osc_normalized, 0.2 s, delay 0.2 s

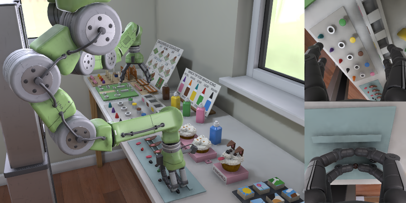R 320 -147 -1, 7 0 -100, -1 -100 0, 0, tips 18 -8 130, 18 6 130, -18 12 130, -18 -12 130. L 415 539 167, 0 0 -100, 86 -50 0, 126, tips 18 74 147, 18 -74 147, -18 -74 147, -18 74 147. Base. Camera -33 -890 639, 33 87 -37, 93 -36 -2

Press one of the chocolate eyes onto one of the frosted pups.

[-0.001, 0.000, 0.028, 0.000, 0.000, 0.000, 1.00, 0.000, 0.000, 0.000, 0.000, 0.000, 0.000, 0.000, 0.000, 0.000, 0.000, 0.000, 0.000, 0.000, 0.000, 0.000, 0.000, 0.000, 0.000, -1.00, 0.000, 0.000, 0.000, 0.000, 0.000, 0.000, 0.000, 0.000, 0.000, 0.000, 0.000, 0.000, 0.000, 0.000, 0.000]
